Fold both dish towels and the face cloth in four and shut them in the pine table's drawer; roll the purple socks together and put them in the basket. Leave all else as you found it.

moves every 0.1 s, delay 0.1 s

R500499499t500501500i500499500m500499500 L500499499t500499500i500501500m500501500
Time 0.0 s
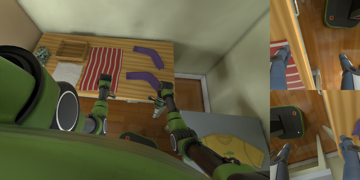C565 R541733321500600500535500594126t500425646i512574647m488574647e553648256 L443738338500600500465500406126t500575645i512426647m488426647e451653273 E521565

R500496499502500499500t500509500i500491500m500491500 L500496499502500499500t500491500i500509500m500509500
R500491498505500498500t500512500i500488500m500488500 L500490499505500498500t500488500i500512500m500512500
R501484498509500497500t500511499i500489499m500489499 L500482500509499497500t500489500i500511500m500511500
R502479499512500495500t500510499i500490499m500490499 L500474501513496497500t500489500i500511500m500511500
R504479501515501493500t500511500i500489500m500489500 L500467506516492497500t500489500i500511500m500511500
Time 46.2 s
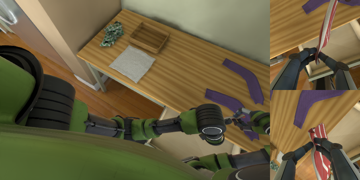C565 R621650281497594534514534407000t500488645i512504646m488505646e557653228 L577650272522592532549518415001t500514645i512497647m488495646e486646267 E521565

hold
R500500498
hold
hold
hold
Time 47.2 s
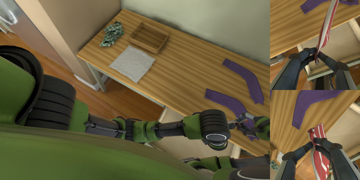C565 R623650278497594535513535407000t500488645i512504646m488505646e557653228 L578650269521592533549519415001t500514645i512497647m488495646e488646266 E521565

L498499499
hold
hold
hold
hold
hold
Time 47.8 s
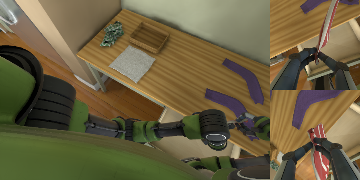C565 R623650278497594535513535407000t500488645i512504646m488505646e557653228 L578650269521592533549519415001t500514645i512497647m488495646e487646266 E521565

hold
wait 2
B499504494
B498511483
B496520471
B494529460
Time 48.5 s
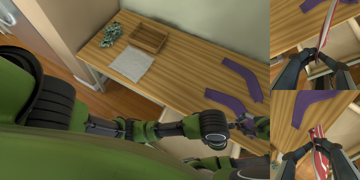C565 R622650278497594535513535407000t500488645i512504646m488505646e556653228 L577650269521592533549520415001t500514645i512497647m488495646e486646266 E521565

B493536449
B492542440
B492547433
B491551427
B492553422
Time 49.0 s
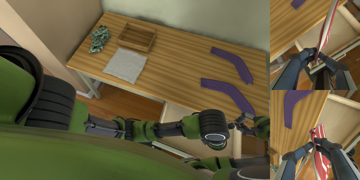C565 R622650278497594535513535407000t500488645i512504646m488505646e557653228 L577650270521592533549519415001t500514645i512497647m488495646e487646266 E521565

B491554420
B491555421
B491554423
B492551426
B492547432
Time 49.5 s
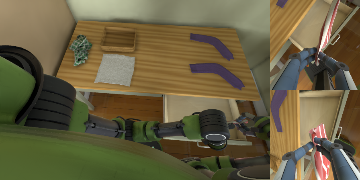C565 R623650278497594535513535407000t500488645i512504646m488505646e557653228 L578650270521592533549520415001t500514645i512497647m488496646e487646267 E521565

B493542440
B494535449
B495528458
B495520470
B497512482
